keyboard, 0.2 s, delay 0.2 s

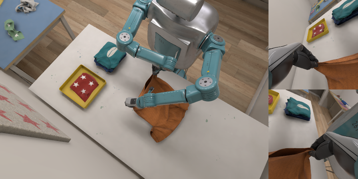R 92 1062 504, -8 97 -25, -31 21 93, 0, tips 15 43 123, 20 55 125, 4 55 124. L -59 1061 287, 0 100 0, 99 0 -14, 0, tips 13 -39 125, 21 -48 125, 5 -49 125. Base. Camera 1196, -4 94 35, 100 5 0

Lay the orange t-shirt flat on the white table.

R> a10 f8 w9 L> a11 f8 w8
